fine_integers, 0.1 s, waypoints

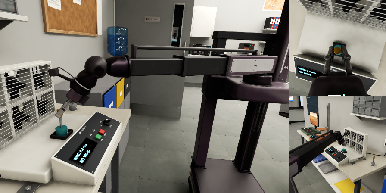R 589 -879 126, 20 -59 -78, -96 -30 -1, 17. Camera 1103 -557 367, -95 -8 -30, -10 99 5
58860,-87891,12590,21297,-15799,7587,1735

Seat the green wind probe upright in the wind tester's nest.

58824,-87940,12537,21249,-15903,7433,1353
